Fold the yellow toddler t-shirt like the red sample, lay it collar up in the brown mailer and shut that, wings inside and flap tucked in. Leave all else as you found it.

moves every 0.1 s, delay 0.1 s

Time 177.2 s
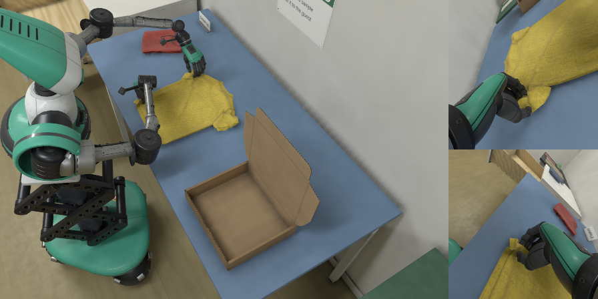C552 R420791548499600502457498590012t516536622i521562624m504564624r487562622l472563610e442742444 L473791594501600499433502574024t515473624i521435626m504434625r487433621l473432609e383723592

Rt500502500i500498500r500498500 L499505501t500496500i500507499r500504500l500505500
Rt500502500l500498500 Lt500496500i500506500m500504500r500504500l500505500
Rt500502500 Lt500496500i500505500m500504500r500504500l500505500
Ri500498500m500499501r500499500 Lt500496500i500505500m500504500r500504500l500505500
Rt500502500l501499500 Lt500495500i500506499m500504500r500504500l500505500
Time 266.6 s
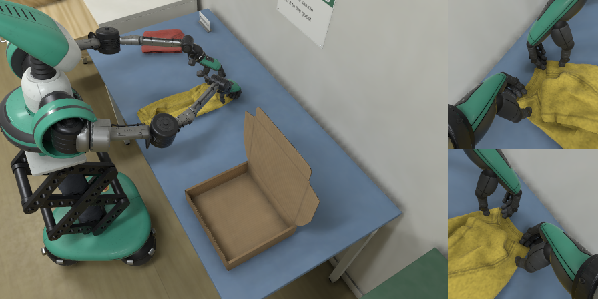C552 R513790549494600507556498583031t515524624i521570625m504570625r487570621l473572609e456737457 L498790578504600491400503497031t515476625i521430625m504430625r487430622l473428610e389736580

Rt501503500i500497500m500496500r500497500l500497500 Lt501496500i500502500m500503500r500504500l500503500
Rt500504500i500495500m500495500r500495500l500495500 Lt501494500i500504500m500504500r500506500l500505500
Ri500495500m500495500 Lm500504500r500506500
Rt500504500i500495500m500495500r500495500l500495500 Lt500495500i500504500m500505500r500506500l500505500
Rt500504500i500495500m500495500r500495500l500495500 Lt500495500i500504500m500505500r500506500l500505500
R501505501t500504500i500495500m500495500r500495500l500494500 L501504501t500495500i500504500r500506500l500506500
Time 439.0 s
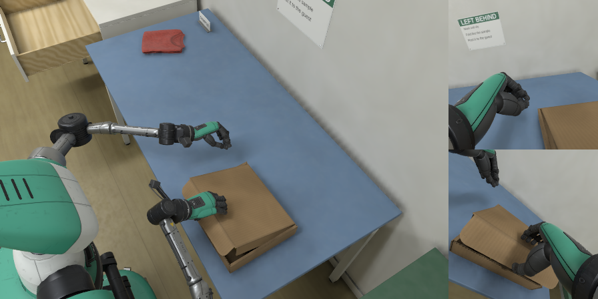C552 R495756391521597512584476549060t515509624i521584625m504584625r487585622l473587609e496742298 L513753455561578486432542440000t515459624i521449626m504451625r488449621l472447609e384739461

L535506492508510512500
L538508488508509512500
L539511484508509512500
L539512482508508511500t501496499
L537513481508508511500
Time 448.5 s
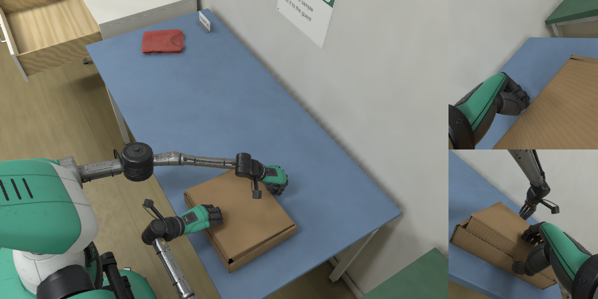C552 R492771389534592520579461547061t515509625i521585625m504585625r487585621l472587609e492749291 L555781424514599502403514482000t515459624i521449626m504451625r488449621l472447609e440729419

R498506499 Li500502499
R498506499
R499506499
R499507499
R500506500 Lt501496499
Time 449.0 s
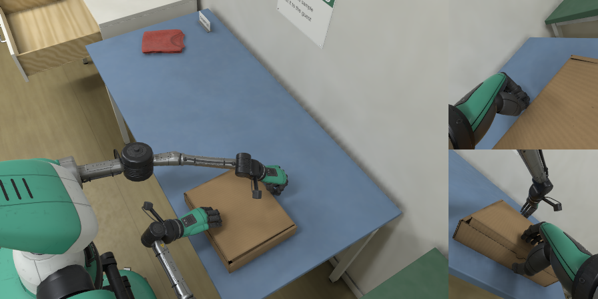C552 R492774389534592520579461547060t515509625i521584625m504584625r487585621l472587609e492751291 L555781424514599502403514482000t514460624i521451625m504451625r488449621l472447609e440729419

R500506500
R500507500m500498500
R499507500
R499507500501500500500m500499500 Lt500496499i500499500
R499506500 Lt500497498
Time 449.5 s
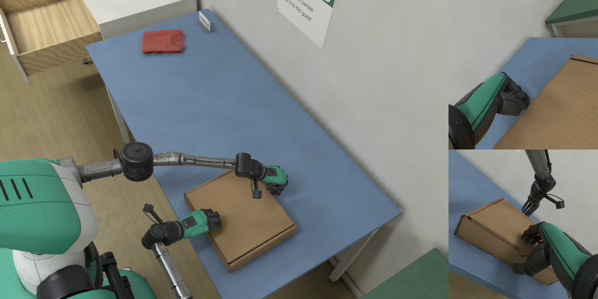C552 R492778389534592520579461547059t515509625i521584625m504583625r487585621l472587609e491752290 L555781424514599502403514482000t514460624i521451625m504451625r488449621l472447609e440729419

R500506500m501499500
R500505500m501500500
R500504500 Li501499500
R500502500
hold
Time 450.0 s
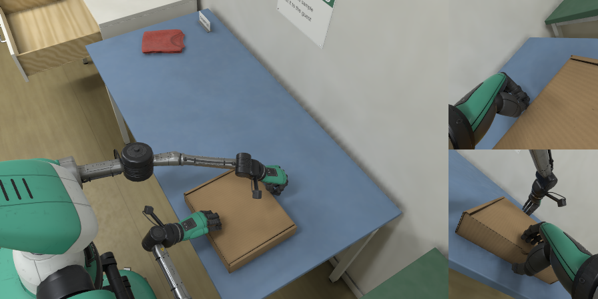C552 R491780389535592520579460546060t515509625i521584625m504583625r487585621l472587609e490753289 L555781424514599502403514482000t514460623i521451625m504451625r488449621l472447609e440729419

Rm500500501
hold
Lm500499500
R500500500 L502499501t500504500i500492501m500493501r499494501l499495501
R500497500 L503498502t500517501i501480502m499484501r499485501l498484502
R500494500e503495502 L505496503t500526501i501470501m500474501r500474501l500474500
R500490500 L505495503t500525501i500474500m500480500r501480500
R499488499 L503492502t501518499i499484498m500486499r501489499
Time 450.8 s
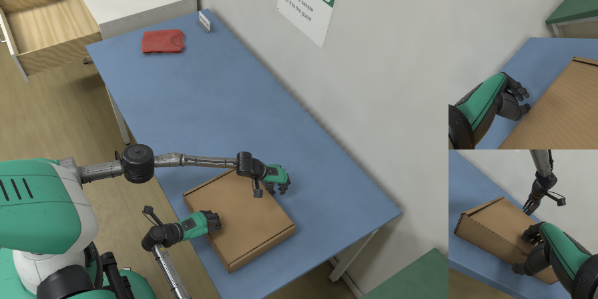C552 R491778389534592520579460547060t515509625i521584625m504584626r487585621l472587609e491752290 L556780425514599502403514482033t514478624i523430627m504431626r487430623l471427611e442728415

R499487499m500501500 L500490501t501511499m500493499r500494499l501495499
R499486500 L499489502t502507499m500496500
R499487500 L498489503t501503500i499500500
R499488500 L498488502t501499501i500501500l500499500
R498489499 L497487502t500495501
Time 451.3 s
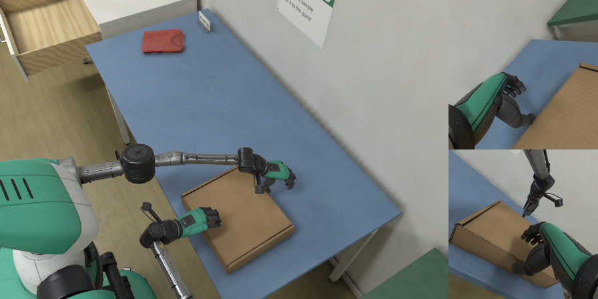C552 R491773388534592520579460547060t515509625i521584625m504585626r487585621l472587609e492750291 L556776426514599502403514482057t515491623i521419626m504421625r487421622l472419609e442726416

R498490499 L497487502i500501500
R499491499 L497487502t500496500
R499492500 L497489503
R499493500 L497490502
R499495500 L498492501
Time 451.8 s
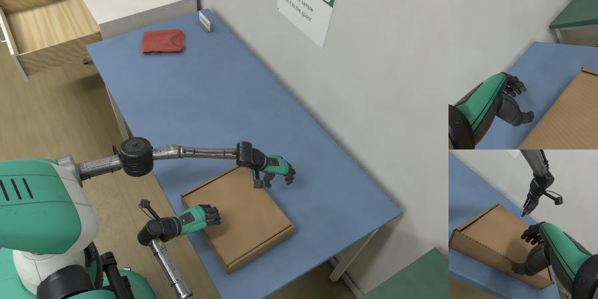C552 R490768388534592520579460547060t515509625i521584625m504585626r487585621l472587609e492749292 L555769427514599502403514482051t516486624i521421626m504421625r487421622l472418609e440724421

R500497499 L499494501
R500498499
hold
hold
hold
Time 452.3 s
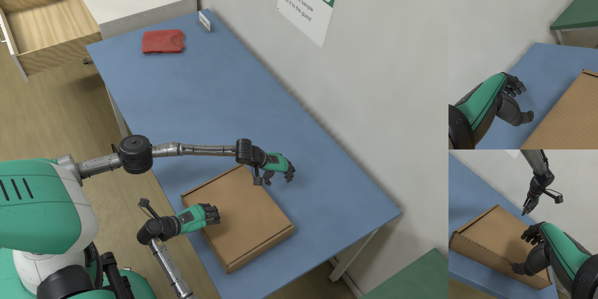C552 R490767388534592520579460547060t515509625i521584625m504585626r487585621l472587609e493749292 L555767427514599502403514482051t516486624i521421626m504421625r487421622l472418609e439723422

R503495498t500495500i500505500m500505500r500506500l501502500e502494498 L494494503t499505500i500495500m500495500r500494500l501497500
R507489495t500489500i500511500m500511500r500511500l501507498 L489488508t499510500i500489500m500489500r500489500l500491499
R512482492t500486500i500513500m500514500r500514500l500510496 L482481514t500516500i500484500m500484500r500484500l500487497
R515478489i500510500l499510496 L477477516t500516500i500485500m500485500r500486500l500488497
R520476486 L472474519r500490500e474490536
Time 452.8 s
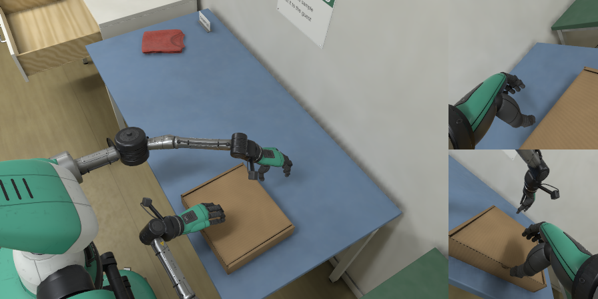C552 R494762385534592520579460547084t515497625i521596626m504597626r487597622l473594607e494746289 L550762431514599502403514482076t515498624i521407626m504408626r487407622l472407608e436723429

R522476483 L468475521t500505500
R524479480 L465479522500499499500l500497499
R524482479500499500500 L463481522500498497500m500499500
R525484477e496484466 L461484522501497496500
R526484476500499500500e494483465 L461485522501497496500
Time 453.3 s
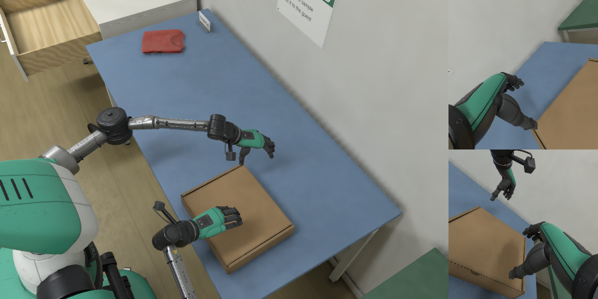C552 R506750375534592521579460547090t515494625i521599626m504599626r487599622l472600605e494738273 L531750443519598504404519480090t515506624i521401626m504401625r487400622l473401605e416719451

R526485475500499499500e491483465 L461486521501497496500
R526487475 L460486521501497496500
R527488474500499500500 L459487521501497496500
R527489473500498500500 L459489521501497496500
R527490471 L459491521501497496500
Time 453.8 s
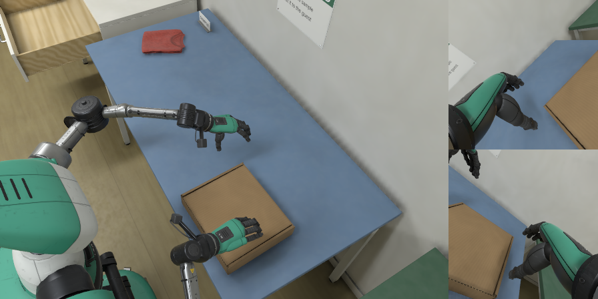C552 R520744362534592521577460549090t515494625i521599626m504599626r487599622l472600605e487730256 L511744454526596507407527475090t515506624i521401626m504401625r487400622l473401605e394719462

R528491470 L459492520501497496500e452497510
R528492470501499500500 L458493520501498496500
R527494470 L458494519500498496500
R525496472 L461496517500498496500
R522497475500499499500 L466498515500497497500
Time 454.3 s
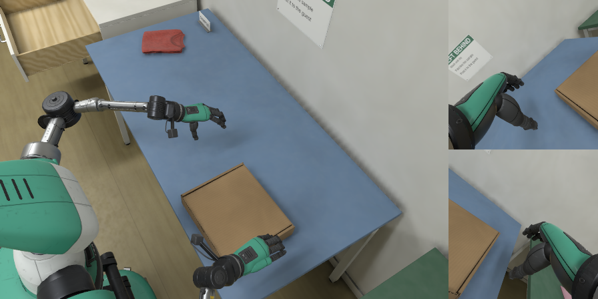C552 R533740347534592522576460550090t515494625i521599626m504599626r487599622l472600605e478723242 L491740463534594510411535472090t515506624i521401626m504401625r487400622l473401605e370719465

R517499480 L475499511501498498500
R513499485 L483500508
R507500493 L491500504500500500500
hold
R500500500
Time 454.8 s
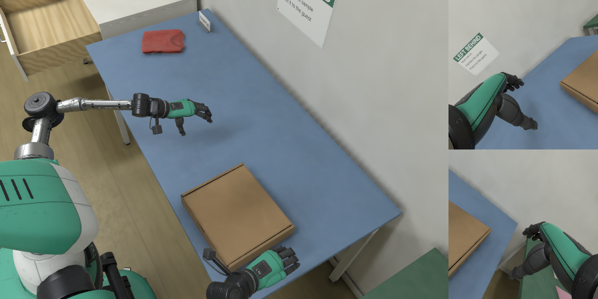C552 R538740340534591523575459551090t515494625i521599626m504599626r487599622l472600605e473720238 L483740467536593512412537470090t515506624i521401626m504401625r487400622l473401605e361718464

hold
hold
hold
hold
hold
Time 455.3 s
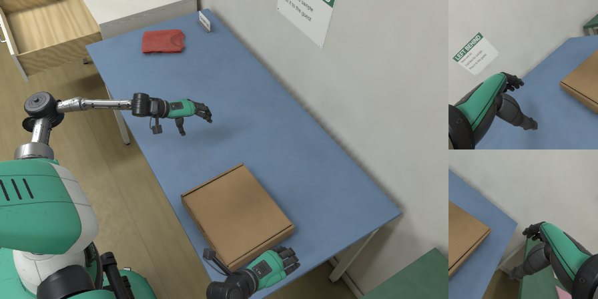C552 R538740340534591523576459551090t515494625i521599626m504599626r487599622l472600605e473720238 L483740467535593511412537470090t515506624i521401626m504401625r487400622l473401605e361718464

hold
hold
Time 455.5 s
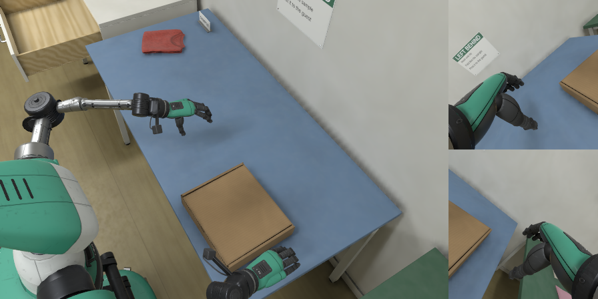C552 R538740340534591523576459551090t515494625i521599626m504599626r487599622l472600605e473720238 L483740467535593511412537470090t515506624i521401626m504401625r487400622l473401605e361718464

hold
hold
hold
hold
hold
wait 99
done
